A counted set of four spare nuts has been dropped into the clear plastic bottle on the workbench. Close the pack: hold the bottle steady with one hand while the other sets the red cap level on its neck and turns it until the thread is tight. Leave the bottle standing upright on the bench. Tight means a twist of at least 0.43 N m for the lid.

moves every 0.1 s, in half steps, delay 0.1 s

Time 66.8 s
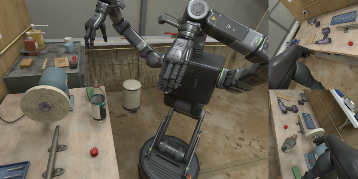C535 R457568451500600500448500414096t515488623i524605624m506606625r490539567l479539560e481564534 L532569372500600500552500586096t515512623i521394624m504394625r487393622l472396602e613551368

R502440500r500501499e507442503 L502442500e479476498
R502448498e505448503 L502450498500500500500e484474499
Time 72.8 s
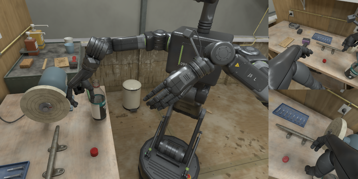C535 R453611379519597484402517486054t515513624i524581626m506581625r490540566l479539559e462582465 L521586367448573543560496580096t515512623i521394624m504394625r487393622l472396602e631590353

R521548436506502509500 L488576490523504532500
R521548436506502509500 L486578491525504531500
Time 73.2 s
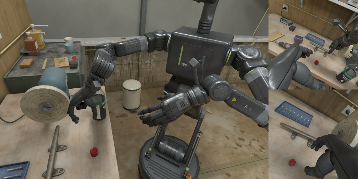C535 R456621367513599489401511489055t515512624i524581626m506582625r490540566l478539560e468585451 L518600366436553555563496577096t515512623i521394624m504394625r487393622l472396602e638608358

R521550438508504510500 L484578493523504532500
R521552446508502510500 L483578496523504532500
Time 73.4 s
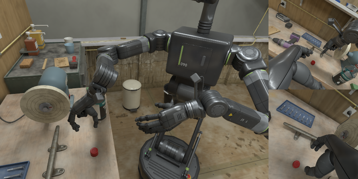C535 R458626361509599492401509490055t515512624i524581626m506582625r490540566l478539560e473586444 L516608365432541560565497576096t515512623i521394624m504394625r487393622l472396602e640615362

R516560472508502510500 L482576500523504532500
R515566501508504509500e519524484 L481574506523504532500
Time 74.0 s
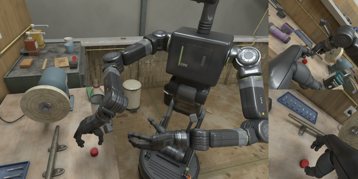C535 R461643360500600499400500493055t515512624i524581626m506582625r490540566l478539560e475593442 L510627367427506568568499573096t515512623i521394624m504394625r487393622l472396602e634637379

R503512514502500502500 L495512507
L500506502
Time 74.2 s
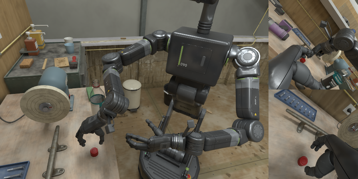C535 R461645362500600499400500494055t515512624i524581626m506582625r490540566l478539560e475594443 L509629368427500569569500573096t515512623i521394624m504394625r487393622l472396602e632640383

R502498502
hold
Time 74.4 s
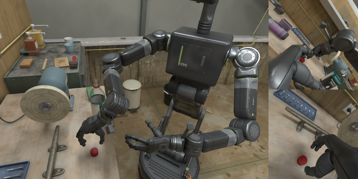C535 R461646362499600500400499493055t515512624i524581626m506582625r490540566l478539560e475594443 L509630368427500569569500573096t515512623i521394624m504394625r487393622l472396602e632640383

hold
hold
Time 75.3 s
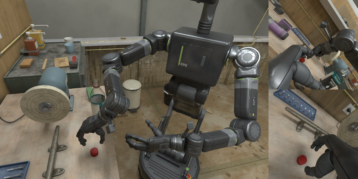C535 R461646363499600500400499494054t515512624i524581626m506581625r490540566l478539560e475594443 L509630368427500569569500573096t515512623i521394624m504394625r487393622l472396602e632640383

R502538498t501512499i500495499m500495499r500500498l501500498
R502544498500500498500t500501500i500499500m500499500r499500500l501500500
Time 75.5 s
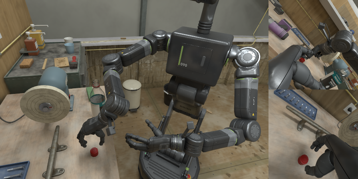C535 R461649362499600500400499494047t515517624i524579625m506580625r490540566l479539559e476595443 L509630368427500569569500573096t515512623i521394624m504394625r487393622l472396602e632640383

R502544500r500500501
R502540502m500500501r500500501
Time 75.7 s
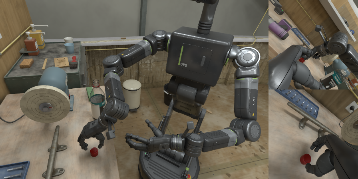C535 R461654362500600500400500494046t515517624i524578625m506579625r490540566l479539559e477598442 L509630368427500569569500573096t515512623i521394624m504394625r487393622l472396602e632640383

R502532502
R502524502
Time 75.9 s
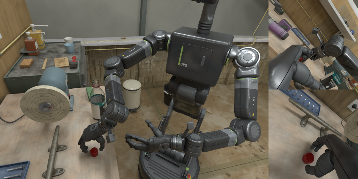C535 R462658362500600500400500493048t515515624i524579626m506578625r490540566l479539559e477600442 L509630368427500569569500573096t515512623i521394624m504394625r487393622l472396602e632640383

hold
hold
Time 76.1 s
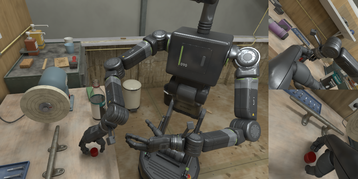C535 R462660362500600500400500493048t515515624i524579626m506578625r490540566l479539559e478600442 L509630368427500569569500573096t515512623i521394624m504394625r487393622l472396602e632640383

hold
Rt500503500i500497500m500497500
Rt500505500i500495500m500495500
Rt500505500i500495500m500495500
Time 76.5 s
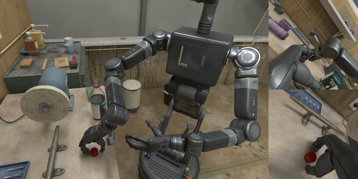C535 R462659362500600500400500493046t515516624i524577626m506577625r490540566l479539559e478600442 L509630368427500569569500573096t515512623i521394624m504394625r487393622l472396602e632640383

Rt500505500i500494500m500495500
Rt500504500i500494500m500495500
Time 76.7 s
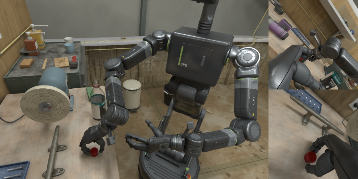C535 R462659362500600500400500493039t515519624i524574626m506573625r490540566l479539559e478600442 L509630368427500569569500573096t515512623i521394624m504394625r487393622l472396602e632640383

Rt500504500i500494500m500495500
Rt500504500i500494500m500495500
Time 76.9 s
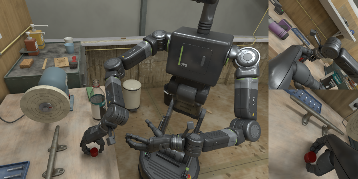C535 R462659362500600500400500493033t515522624i524570626m506570625r490540566l479539559e478600442 L509630368427500569569500573096t515512623i521394624m504394625r487393622l472396602e632640383

Rt500504500i500494500m500495500
Rt500499500i500499500m500495500
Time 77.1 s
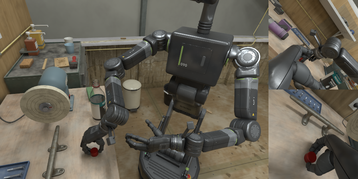C535 R462659362500600500400500493030t515522625i524568626m506568625r490540566l479539559e478600442 L509630368427500569569500573096t515512623i521394624m504394625r487393622l472396602e632640383

Rt500507499i499496499m500498499
Rt501518495i499492497m500494497r500500497l500500498
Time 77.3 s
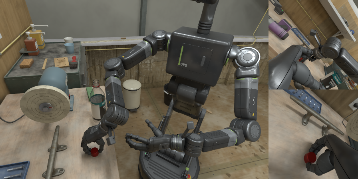C535 R462659362500600500400500493030t515521625i524567626m506566626r490540566l479539559e478600442 L509630368427500569569500573096t515512623i521394624m504394625r487393622l472396602e632640383

Rt502527492i499488496m500491496
Rt502521494i499490497m500492497r500500497l501500497
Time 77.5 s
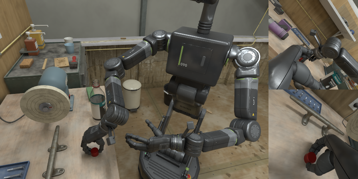C535 R462659362500600500400500493028t515524624i524567626m506566625r490540565l479539558e478600442 L509630368427500569569500573096t515512623i521394624m504394625r487393622l472396602e632640383

Rt502520495i498488497m500491497r500500497
Rt502520495r500500497l501500498
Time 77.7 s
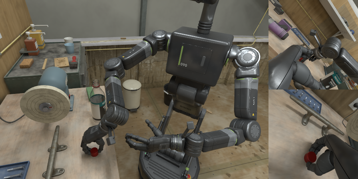C535 R462659362500600500400500493027t515524624i524567625m506566625r490540563l479539557e478600442 L509630368427500569569500573096t515512623i521394624m504394625r487393622l472396602e632640383

Rt502521494m500490496r500500497l500500498
Rt502522494r500500497l500500498
Ri498487496l500500498
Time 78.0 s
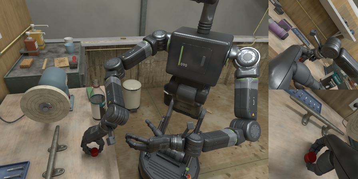C535 R462659362500600500400500493027t515524624i524567626m506566625r490540561l479539555e478600442 L509630368427500569569500573096t515512623i521394624m504394625r487393622l472396602e632640383

R502486491t502523493r500501497l500501498 L494498510
R505462476500498500500t503524493m499490496l500501498 L478500523e485496497
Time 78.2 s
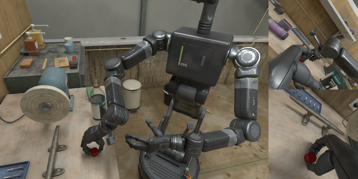C535 R462659362500600500400500493027t515524624i524566626m506566625r490540559l479540554e478600442 L509630368427500569569500573096t515512623i521394624m504394625r487393622l472396602e632640383

R506432462498490502500m499489496l500501498 L459500539
R507410456498478502500t503525493i498486496r500501499e503450477 L448502552502500500500
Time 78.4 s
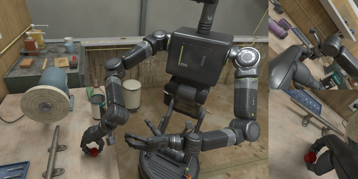C535 R462655359500600500400500493027t515524624i524566626m506566625r490541558l479540552e479597439 L506630371427500569569500573096t515512623i521394624m504394625r487393622l472396602e630640383

R505398458500466500500t502525492l500501499e495446487 L439504560
R505396464500460500500t502526492r499501499e489448498 L438504563
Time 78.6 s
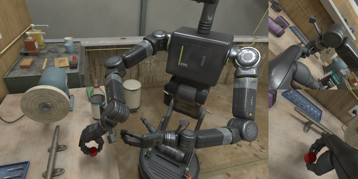C535 R462646354499600500401499484026t516524624i524566626m505566625r490541557l478541552e479592438 L501630376427500569569500573096t515512623i521394624m504394625r487393622l472396602e626640383

R504406481500458500500r499501499e480456512 L436504563
R502420502498458500500t502527491i498485495m500488495e469466527 L437504561
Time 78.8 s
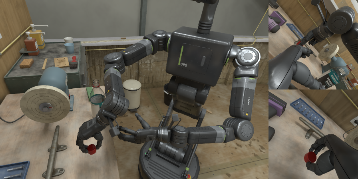C535 R463637351500600500404500470026t516525624i524566626m505566625r490542557l478541551e477587439 L494631382427500569569500573096t515512623i521394624m504394625r487393622l472396602e620640384

R498434521500458500500r500502499e461476545 L437504561500498498500
R497444535500458500500e456482561 L437504561
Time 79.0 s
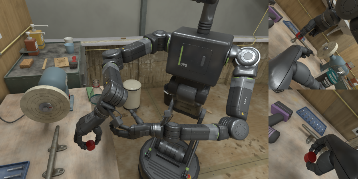C535 R463629352500600500410500457026t516525624i524566626m505566625r490542556l478542551e473585443 L488631388427500569569500573096t515512623i521394624m504394625r487393622l472396602e615639385

R499450541500458500500e457482565 L437502561
R500452545500458500500 L437504561502500500500
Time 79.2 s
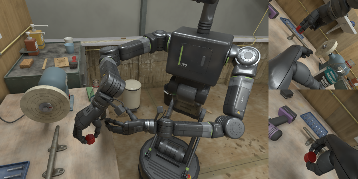C535 R462624355499600500417499445026t516525624i524566625m505566625r490543556l478542551e469583449 L482632394427500568568499573096t515512623i521394624m504394625r487393622l472396602e609637385

R499452543500458500500 L439504560e435474504
R499456543500460500500 L443502557e435458492
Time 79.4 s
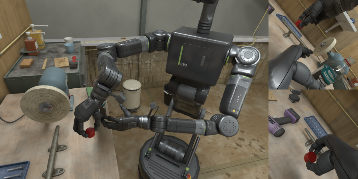C535 R462620359499600500425499433026t516525624i524566625m505566625r490543556l478542551e465581455 L475633400427500568568499573096t515512623i521394624m504394625r487393622l472396602e603636387

R501456541500462500500 L444500553e432440480
R501454541500462500500 L442500553e428444497
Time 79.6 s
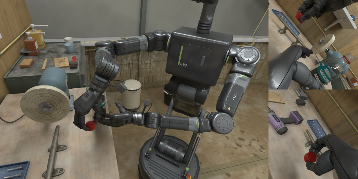C535 R461616364499600499435499424026t516525624i524566625m505566625r490543556l478542551e463580461 L469633405427499569569499573096t515512623i521394624m504394625r487393622l472396602e597630385

R499452543500458500500 L442500555e424450510
R499450543500458500500 L444498553e429456523
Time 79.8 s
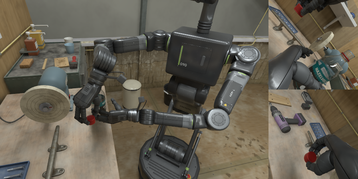C535 R461612367499600499446499416026t516525624i524566625m505566625r490543556l478542551e461579466 L463633411427499568568499573096t515512623i521394624m504394625r487393622l472396602e590625386

R499452543500458500500 L453498547e438462526
R501452543502458500500 L465498536e453474529
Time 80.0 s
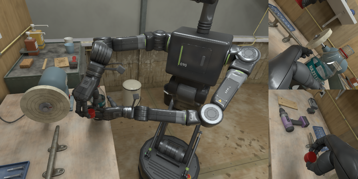C535 R461607372499600499458499409026t516525624i524566625m505566625r490543556l478542551e459578471 L458633416427500568568499573096t515512623i521394624m504394625r487393622l472396602e583621388

R501454543502458500500 L478498523e471488525
R501454543500458500500 L490498510e485496516
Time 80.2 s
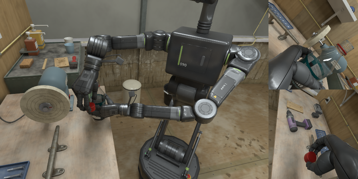C535 R461603376499600500472499404026t516525624i524566625m505566625r490543556l478542551e459576475 L454633419427500568568499573096t515512623i521394624m504394625r487393622l472396602e580620390

R500462545500458500500 Le493500508
R498472549500458500500
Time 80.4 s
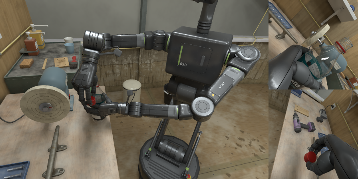C535 R460599380499600499485499401026t516525624i524566625m505566625r490543556l478542551e458576479 L453633420427500568568499573096t515512623i521394624m504394625r487393622l472396602e580620391

R499482551500458500500
R499492553502458500500
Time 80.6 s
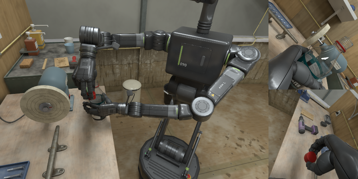C535 R460596385499600499500499400026t516525624i524566625m505566625r490543556l478542551e457576483 L453633420427500568568498573096t515512623i521394624m504394625r487393622l472396602e580620391

R497494554502458500500
R497494552502458500500
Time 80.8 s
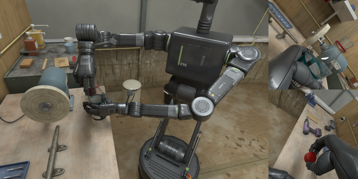C535 R460596390499600500514500401026t516525624i524566625m505566625r490543556l478542551e457576486 L453633420427500568568498573096t515512623i521394624m504394625r487393622l472396602e580620391

R499494551500458500500 L504496501
R501494551500458500500
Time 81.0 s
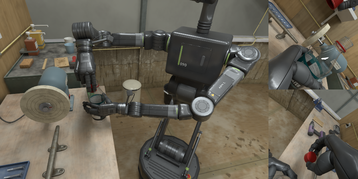C535 R459596395500600500528500404026t516525624i524566625m505566625r490543556l478542551e457577489 L453633420427500568568498573096t515512623i521394624m504394625r487393622l472396602e580620391

R499494553500458500500
R499494553500458500500
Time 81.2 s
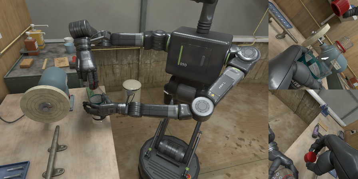C535 R459595400500600499541500409026t516525624i524566625m505566625r490543556l478542551e457578491 L453633420427500568568498573096t515512623i521394624m504394625r487393622l472396602e580620391

R499494551500458500500
R498496549502458500500
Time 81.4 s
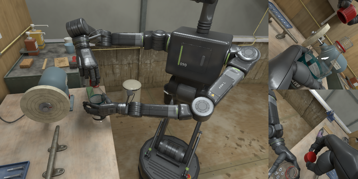C535 R458595405500600499553499416026t516525624i524566625m505566625r490543556l478542551e457578493 L453633420427500568568498573096t515512623i521394624m504394625r487393622l472396602e580620391

R499498543502458500500
R502502536502458502500e500498500
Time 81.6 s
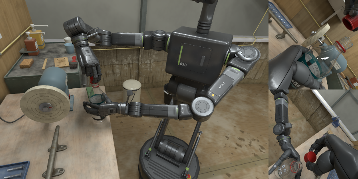C535 R458595410500600499565500424026t516525624i524566625m505566625r490543556l478542551e457578494 L453633420427500568568498573096t515512623i521394624m504394625r487393622l472396602e580620391

R502506528500460502500e500496498
R501506522500462500500
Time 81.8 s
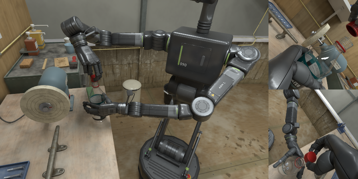C535 R458595413500600500575500434026t516525624i524566625m505566625r490543556l478542551e457578493 L453633420427500568568498573096t515512623i521394624m504394625r487393622l472396602e580620391

R500506518500466500500
R503504514500474500500t501527491i497484495
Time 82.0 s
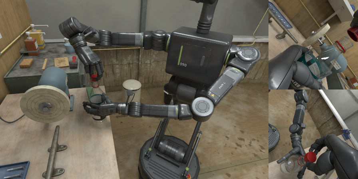C535 R457596415500600499583499444026t516525624i525566625m505566625r490543556l478542551e457578492 L453633420427500568568498573096t515512623i521394624m504394625r487393622l472396602e580620391

R503502512500482500500
R504498507502492500500
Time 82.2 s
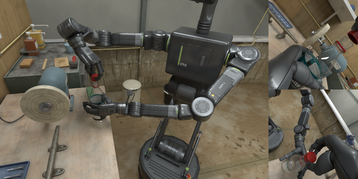C535 R457597416500600499587500451026t515525624i524566625m505566625r490543556l478542551e457578492 L453633420427500568568498573096t515512623i521394624m504394625r487393622l472396602e580620391

hold
hold
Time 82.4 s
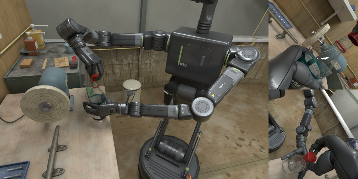C535 R457597417500600500588500453026t515525624i524566625m505566625r490543556l478542551e457578491 L453633420427500568568498573096t515512623i521394624m504394625r487393622l472396602e580620391

hold
hold
hold
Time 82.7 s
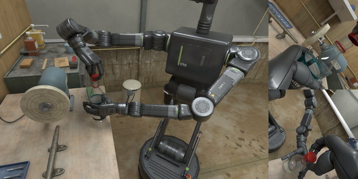C535 R457597417500600500588500453026t515525624i524566625m505566625r490543556l478542551e457578491 L453633420427500568568498573096t515512623i521394624m504394625r487393622l472396602e580620391

R504498499
R506498499
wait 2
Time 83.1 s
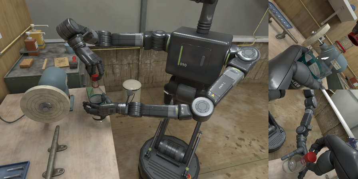C535 R458597417500600500588500453026t515525624i524566625m505566625r490543556l478542551e457578491 L453633420427500568568498573096t515512623i521394624m504394625r487393622l472396602e580620391

hold
L502496502t500496501i500504501m500504500r500505500l500503502
L501496504m500505500
